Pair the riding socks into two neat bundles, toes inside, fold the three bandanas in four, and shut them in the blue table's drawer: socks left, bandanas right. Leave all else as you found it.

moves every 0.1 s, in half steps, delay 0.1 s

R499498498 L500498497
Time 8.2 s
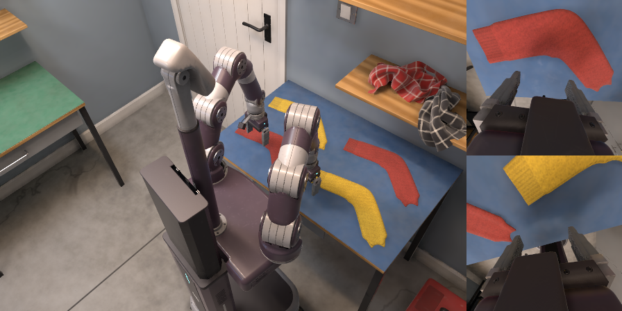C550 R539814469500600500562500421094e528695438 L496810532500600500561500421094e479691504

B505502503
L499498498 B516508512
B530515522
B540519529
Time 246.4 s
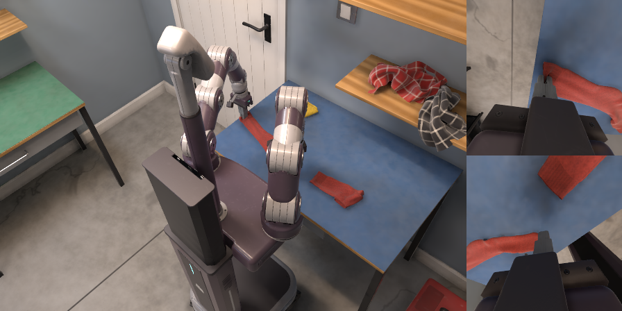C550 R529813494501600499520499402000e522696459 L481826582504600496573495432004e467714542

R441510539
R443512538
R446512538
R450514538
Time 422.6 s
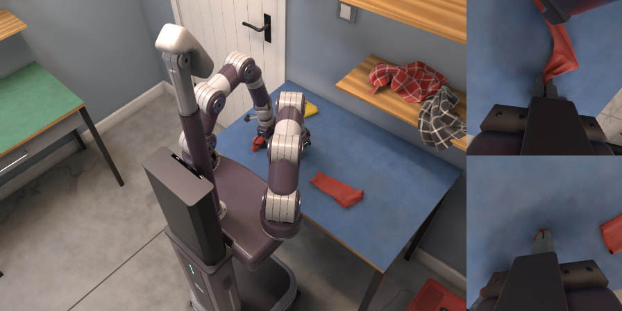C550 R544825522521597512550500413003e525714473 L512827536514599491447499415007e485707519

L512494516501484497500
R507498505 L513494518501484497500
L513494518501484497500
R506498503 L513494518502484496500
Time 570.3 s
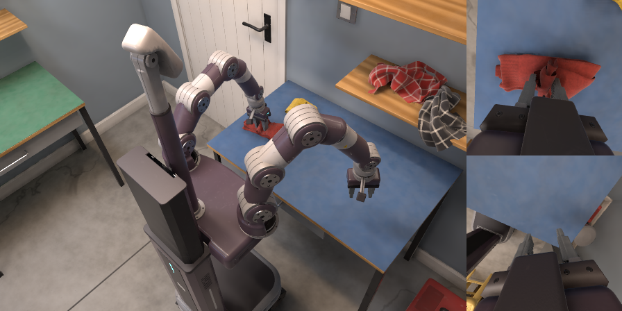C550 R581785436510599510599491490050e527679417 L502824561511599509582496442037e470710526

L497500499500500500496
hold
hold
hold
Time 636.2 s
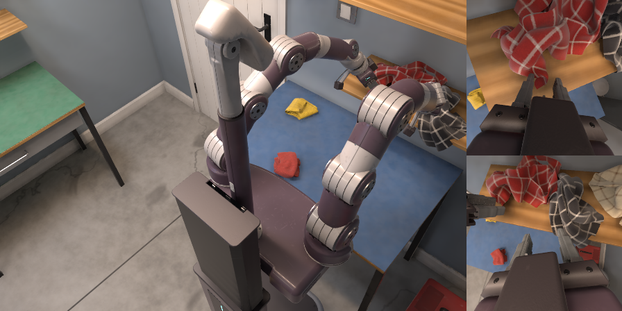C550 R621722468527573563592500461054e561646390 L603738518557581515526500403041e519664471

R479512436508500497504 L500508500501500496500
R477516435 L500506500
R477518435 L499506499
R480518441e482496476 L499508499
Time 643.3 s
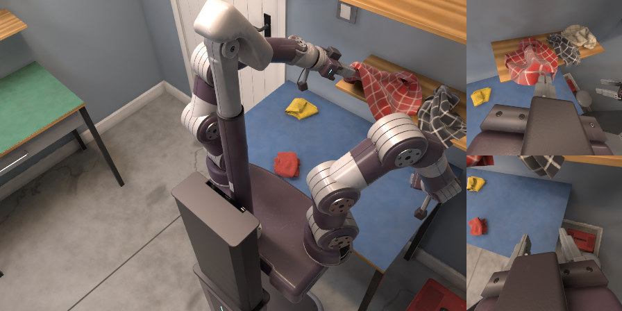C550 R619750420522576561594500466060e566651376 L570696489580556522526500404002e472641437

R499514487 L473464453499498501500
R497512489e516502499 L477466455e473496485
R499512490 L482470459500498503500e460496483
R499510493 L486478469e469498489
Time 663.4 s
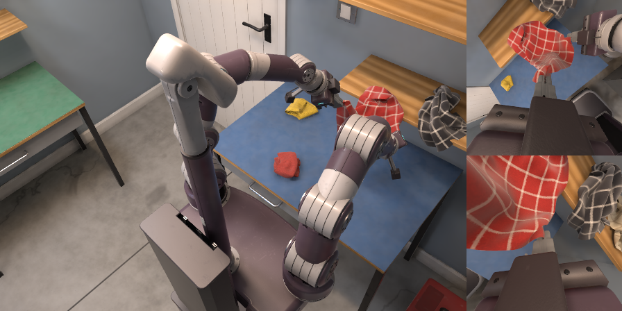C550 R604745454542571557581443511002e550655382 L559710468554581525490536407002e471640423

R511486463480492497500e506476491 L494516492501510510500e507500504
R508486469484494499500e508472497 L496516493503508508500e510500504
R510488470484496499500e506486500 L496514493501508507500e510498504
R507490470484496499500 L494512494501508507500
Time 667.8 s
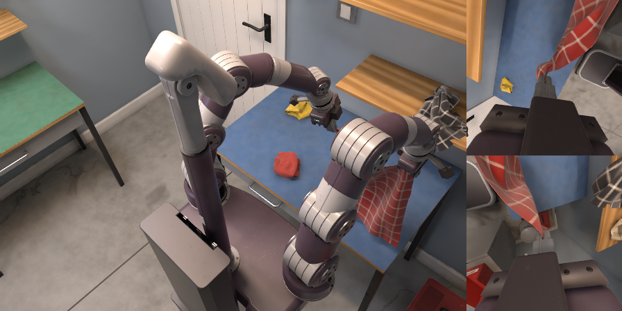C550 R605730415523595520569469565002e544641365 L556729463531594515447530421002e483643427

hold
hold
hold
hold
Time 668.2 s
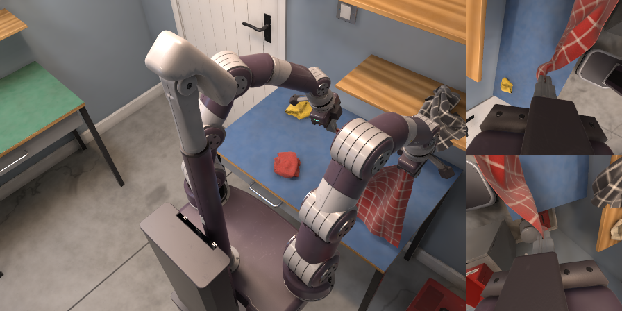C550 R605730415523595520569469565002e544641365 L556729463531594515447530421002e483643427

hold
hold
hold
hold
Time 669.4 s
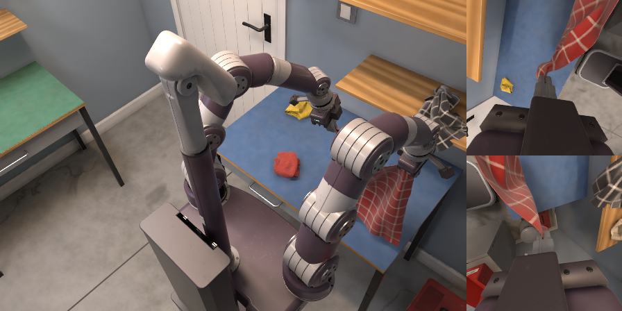C550 R605730415523595520569469565002e544641365 L556729463531594515447530421002e483643427

hold
hold
hold
hold
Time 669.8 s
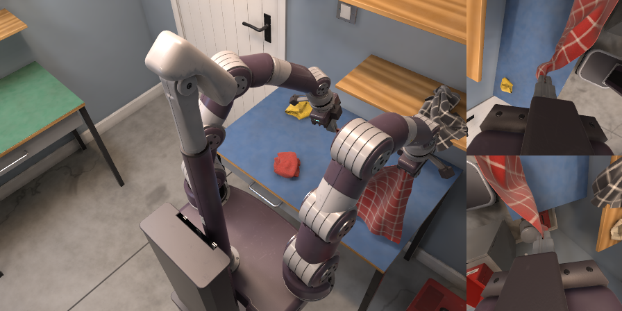C550 R605730415523595520569469565002e544641365 L556729463531594515447530421002e483643427

hold
hold
hold
hold
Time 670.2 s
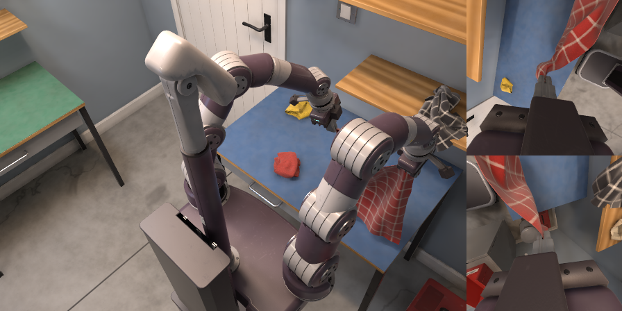C550 R605730415523595520569469565002e544641365 L556729463531594515447530421002e483643427

hold
hold
hold
hold
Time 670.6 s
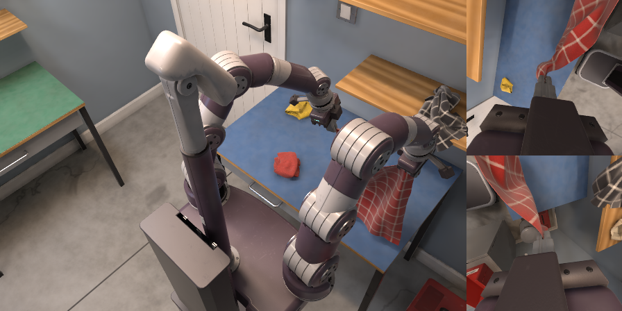C550 R605730415523595520569469565002e544641365 L556729463531594515447530421002e483643427

hold
hold
hold
hold
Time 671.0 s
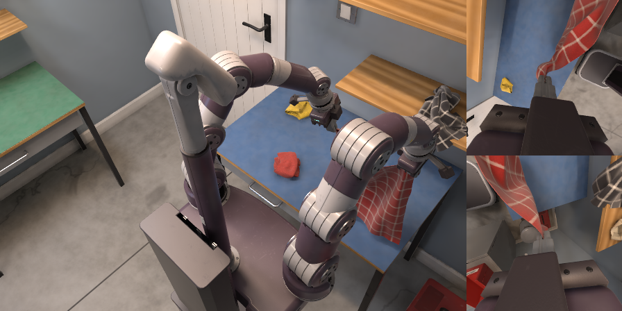C550 R605730415523595520569469565002e544641365 L556729463531594515447530421002e483643427

hold
R507494507 L503496511501500499500
R517492514501500496500 L509494525506502497500
R528492522504500493500 L516492541507504496500
R536488527506498491500 L519490549510506496500
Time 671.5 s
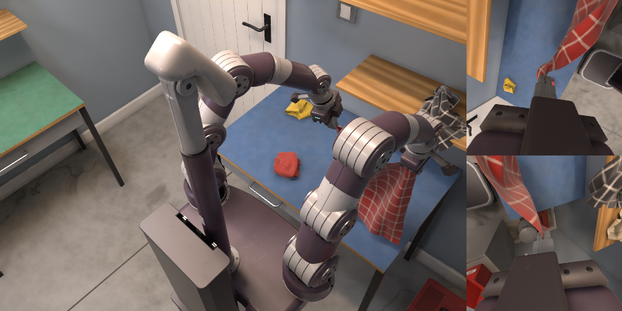C550 R609729418526594522569467565002e546642367 L558729468532593517446533422002e485644429

R538488529506498491500 L522490552511508494500
R540492531506500491500 L524490552513506493500
R540494531506500491500 L527494549513506493500
R540496534506498491500 L527496549510504493500
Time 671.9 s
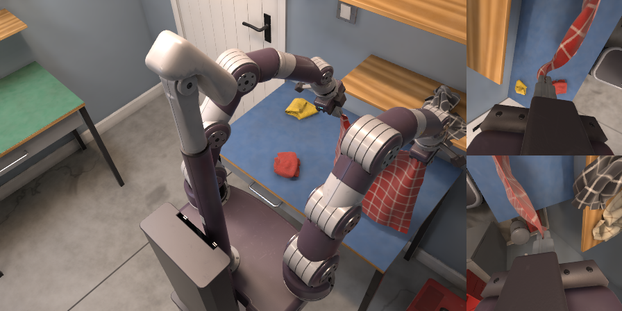C550 R618727425531592525566460564002e551645371 L564727480537590523444541428002e488647434

R541496535507498490500 L529496548510504493500
R541498535507498490500 L530496546510504493500
R538498532506498491500 L529498542510504493500
R533498529506498491500 L526498537510502493500
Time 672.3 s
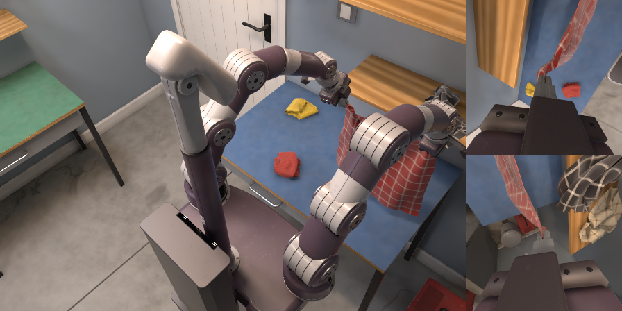C550 R627727433536589529563454563002e557649375 L570727490541587527444548433002e493650439

R524498524 L520498528507502496500
R516498515504500496500 L513496518506502497500
L506498508
R500496500
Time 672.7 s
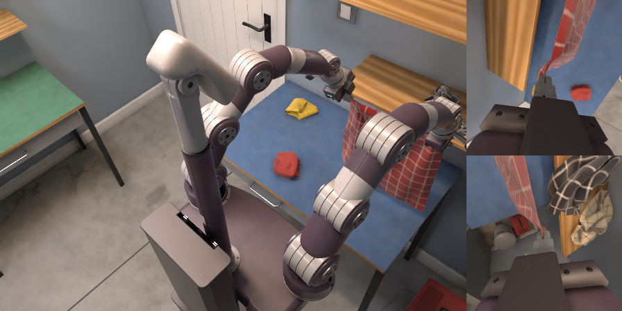C550 R631727437538587532561451562002e559651377 L574727495543585530444551435002e496652441

hold
hold
hold
hold
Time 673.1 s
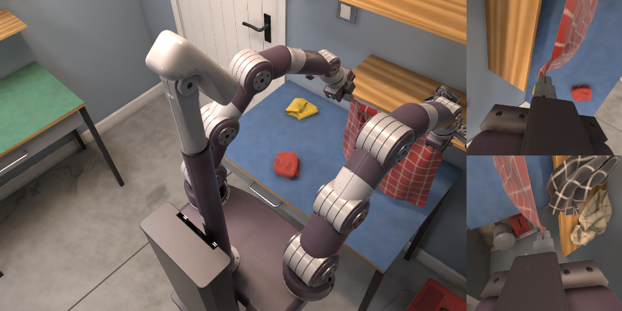C550 R631727437538587532561451562002e559651377 L574727495544585530444552435002e496652441

hold
hold
hold
hold
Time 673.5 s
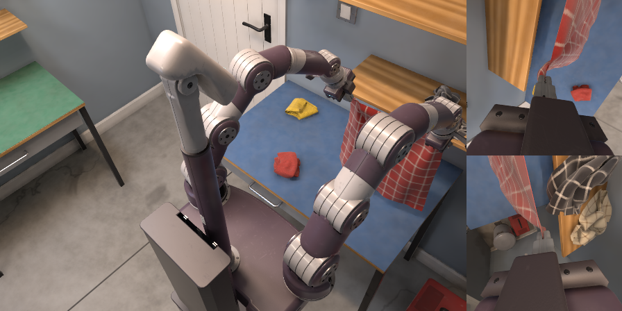C550 R631727437538587532561451562002e560651377 L574727495544585530444552435002e496652441

hold
hold
hold
hold
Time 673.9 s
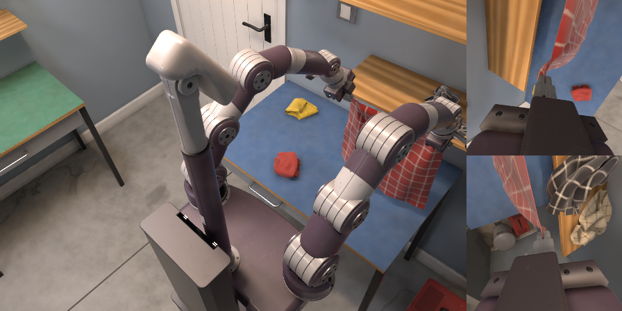C550 R631727437538587532561451562002e560651377 L574727495544585530444552435002e496652441

hold
hold
hold
hold
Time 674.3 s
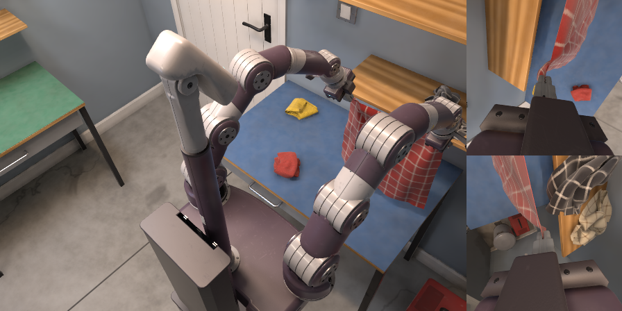C550 R631727437538587532561451562002e560651377 L574727495544585530444552435002e496652441

hold
hold
hold
R500508511501498499500 L497508511501502501500
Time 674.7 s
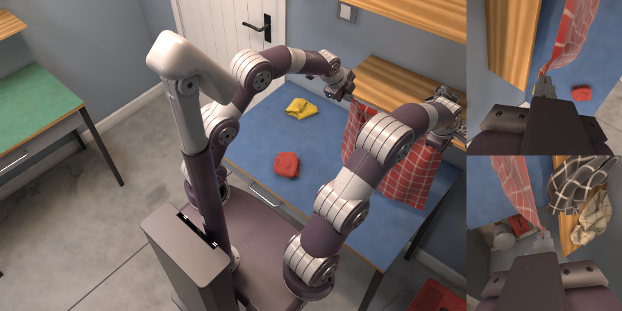C550 R631727437538587532561451562002e560651377 L574727495544585530444552435002e496652441

R500520523 L499518524503502503500
R499532521501500499500 L499530524501502504500
R494536511503500500500 L493536513500504506500
R479538490500500503500 L477540492499502507500
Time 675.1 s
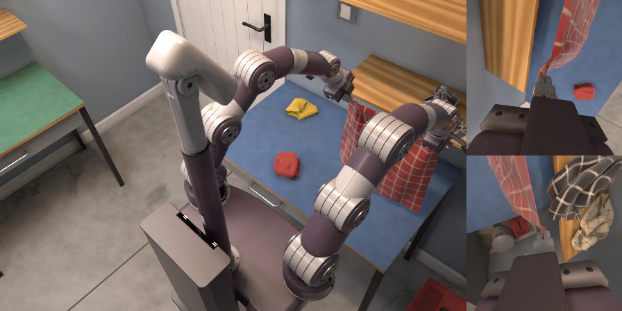C550 R631734441538587533561450562002e562654381 L574734499541586529441550437002e498656444

R467536471494500506500 L466538472497500509500
R463536464493500507500 L462536462496500507500
R464538465493500507500 L463538464494502509500
R467542468493500507500 L467540471494502509500
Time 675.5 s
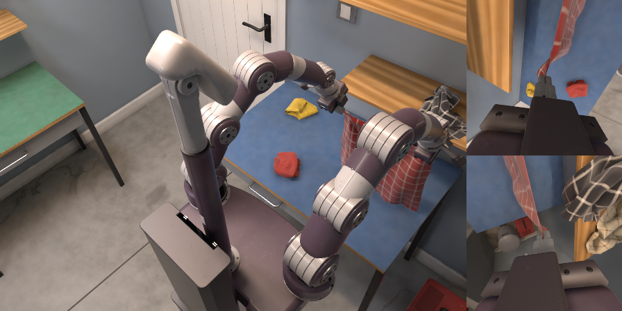C550 R624742435534589529563455564002e561653379 L567742492537589526438545436002e497655443

R470542471492500509500 L469544472492500509500
R470542471492500509500 L470542471492500509500
R469542469493500507500 L469540469494500509500
R469540469493500507500 L467540471494500509500
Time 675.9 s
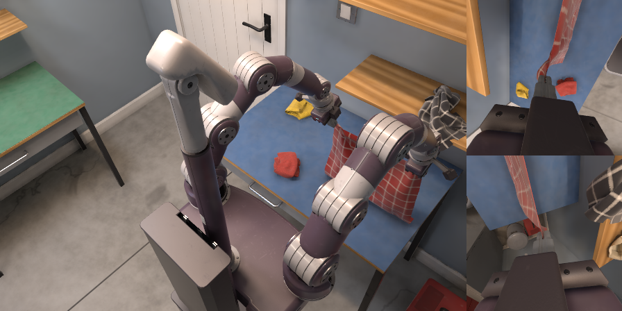C550 R618752429529593524565462566002e561654379 L560752486531593522435537434002e498656442

R469540469493500510500 L467542471494500509500
R470542471494500509500 L467542471493500510500
R470544471493500507500 L469542472493500510500
R470542471492498509500 L469542472493500510500
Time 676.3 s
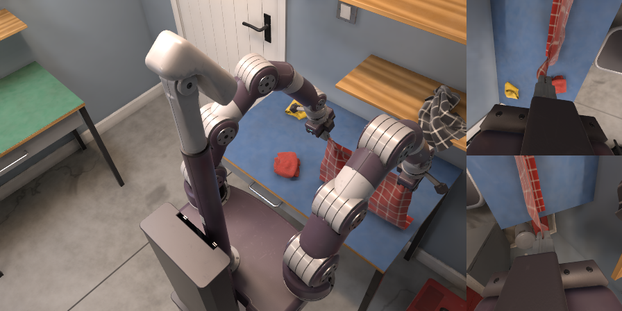C550 R612762422523595520567470567002e562655380 L554761480525595517433529432002e499657442

R470542471492500509500 L470542471494500509500
R470542471492500509500 L470542471493500510500
R470540471492500509500 L470542473493500510500
R470542471493500510500 L469544472493500510500
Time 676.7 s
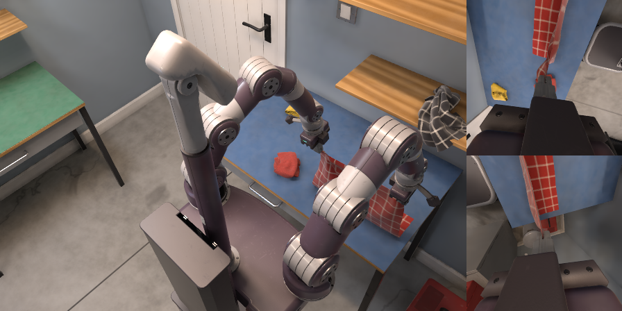C550 R606771416517598514569478569002e565658382 L548771474518598512431521430002e502660443

R470542471493500510500 L469544472494500509500
R470542471492500509500 L469542472493500510500
R470542471492500509500 L469540472493500510500
R469542472492500509500 L469542472493500510500
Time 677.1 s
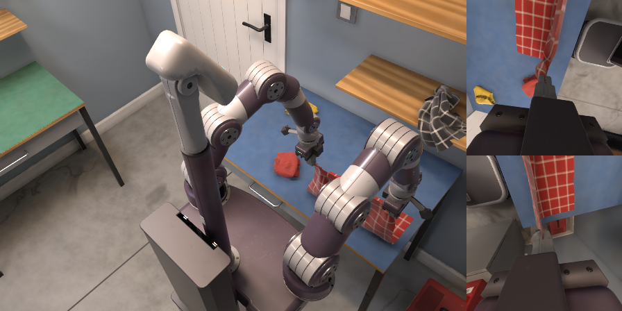C550 R600781410510599508570487570002e568663384 L542781468511599507430513430002e505664444

R470542471492500509500 L470542471493500510500
R470540471493500510500 L469540469493500510500
R469540469492500511500 L467540471494500511500
R469538469492500511500 L467540471493500513500
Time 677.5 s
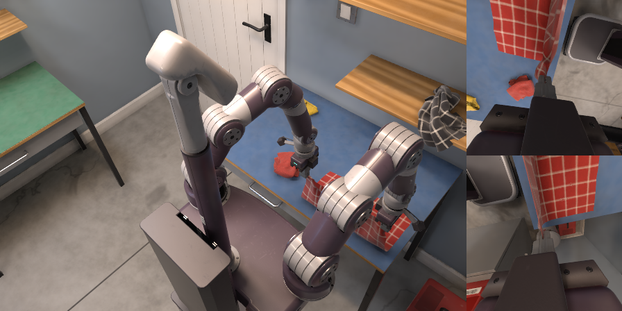C550 R593791404503600502571497571002e572668386 L535790461503600502430504429002e509670445

R469538469492500511500 L467540471493500513500
R469540469492500511500 L467540471493500513500
R469538469492500511500 L466538469493502513500
R467538468492500511500 L466538469493502513500
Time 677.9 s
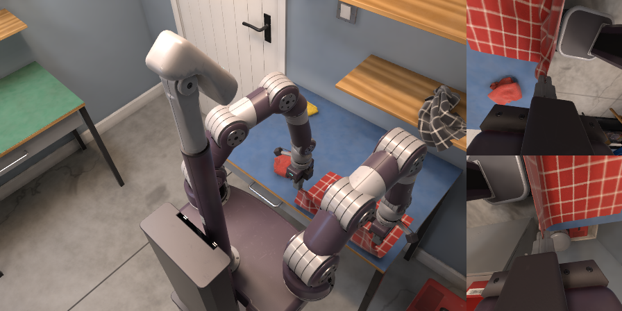C550 R587800397494600496570507571002e576675388 L529799455493600497430493429002e513676445

R467538468489500511500 L467538471494500514500
R470534471490500510500 L470534471494500511500
R473530473493500510500 L473530473494500511500
R480522480496500507500 L479522482496500507500
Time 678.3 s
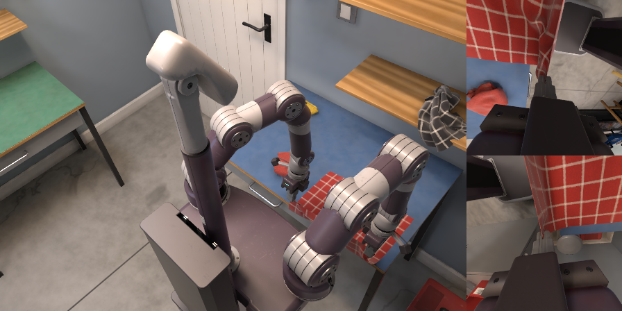C550 R580808391486598489569518570002e579682389 L523807448484598492431483430002e517683445

R487512487496500504500 L484514487497500506500
R493504493 L490506493
R496500499
hold
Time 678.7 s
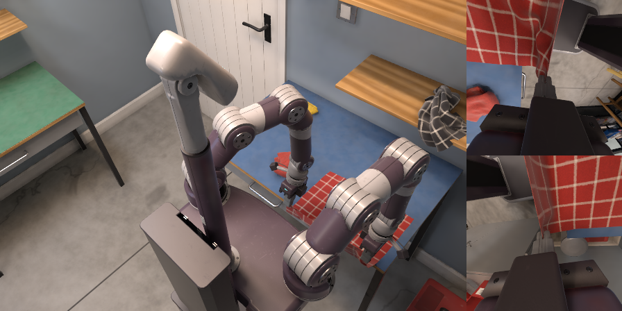C550 R579810389484598487569520570002e580684390 L521810447482598491431481430002e519685445

R499498499
hold
R500496500 L499498501
R507490507501500499500 L506490508501500499500
R516480515503500497500 L516482515501500496500
R526472525504500496500 L527474524503500494500
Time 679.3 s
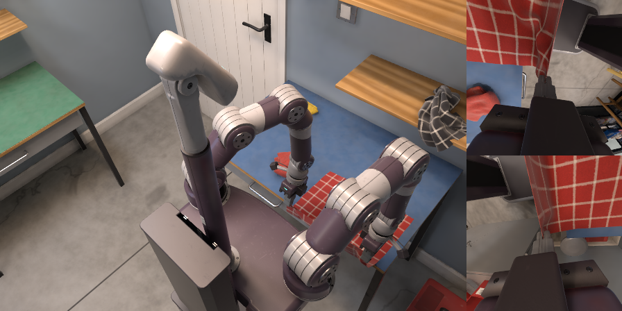C550 R580809390485598488569519570002e579683389 L522808448483598491431482430002e518684445

R533470532504500493500 L534472531504500493500
R536474535506500491500 L536476532503500491500
R537480536506500491500 L537480534503500491500
R537488536507500493500 L537488534506500491500
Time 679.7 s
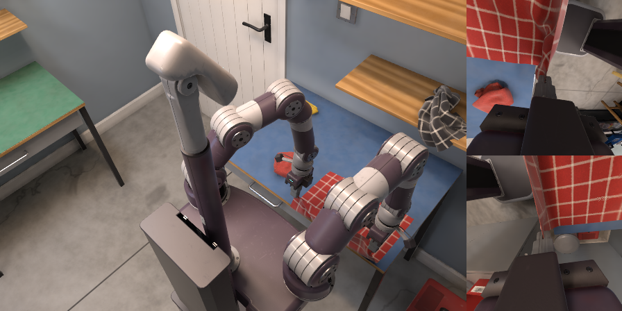C550 R588803397490599492570513570002e578679390 L530803455488599493430487430002e516681447

R540496536507500493500 L537498534506500491500
R543502536506500491500 L541504535506500491500
R543508536506500491500 L541506535506500491500
R543510536507500493500 L541510535504500490500
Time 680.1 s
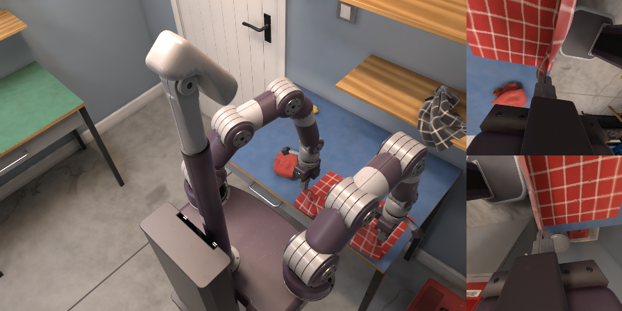C550 R597803406495600496570506571002e579682391 L539803462494600497430494429002e517683449

R543512536508502491500 L541512535506500489500
R543514536507502490500 L541516535507500490500
R541516535507500490500 L540518534507500490500
R540518534506500491500 L538518532506500491500
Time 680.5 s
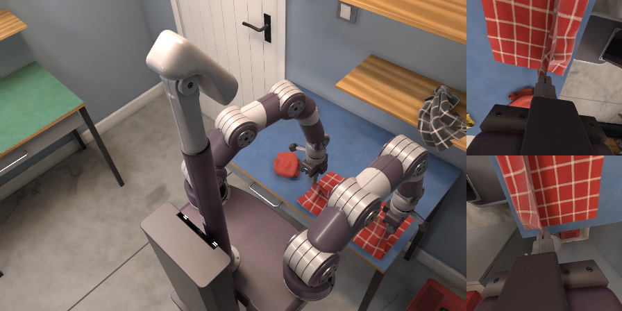C550 R606806414501600501571499570002e581687393 L548806470501600501429501429002e519689452

R538520532506500491500 L537520531506500491500
R537524531507500493500 L533524529504502493500
R536528529506500494500 L531528528504502493500
R533532527506500494500 L533532527504502493500
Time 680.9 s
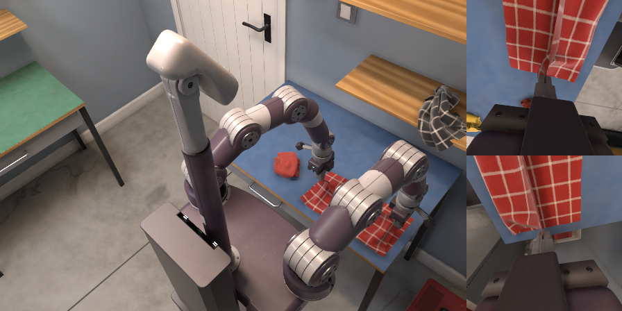C550 R615811421505600504571493570002e584696395 L556812477506600504429506430002e521697454

R533534527504500493500 L533534527504502493500
R533536527504500493500 L530536527
R531536525 L527536524504502496500
R527534524504500496500 L526534522504502496500
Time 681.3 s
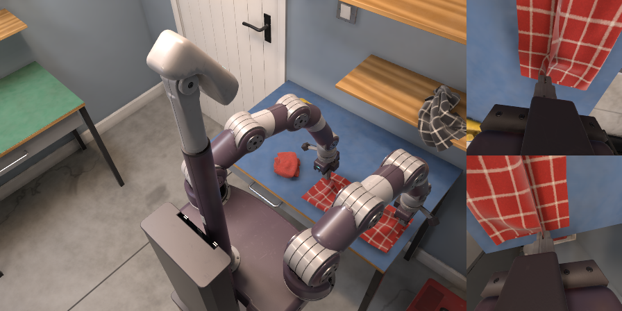C550 R623820427509599507570489570002e586708397 L563820483509599505428510431002e523708457

R521530518504500496500 L521532518504502496500
R516522513 L516524513
R510516507 L509516508
R504508504 L504506504
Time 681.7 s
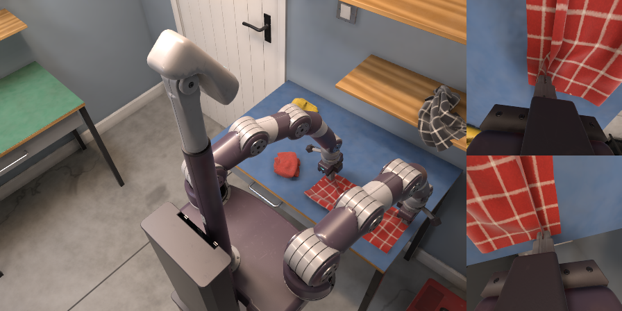C550 R627826431510599508570487570002e586716398 L568826487511599507428513432002e524716457

R500502503501500499500
L499504501501502499500
hold
L497504500500500500500
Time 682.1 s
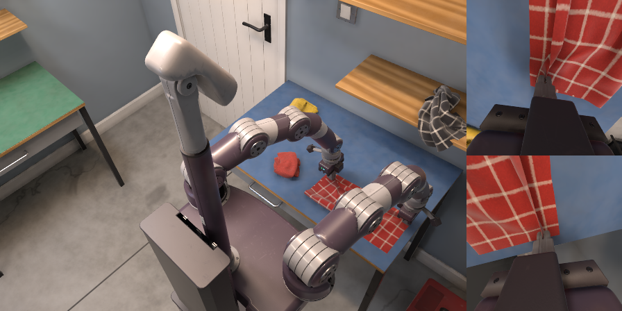C550 R628826432511599509570486570002e586716398 L568826487512599508427514433002e524717457

hold
hold
R503500503500500500514 L503504503500500500514
R507500507500500500524 L507504507500500500524
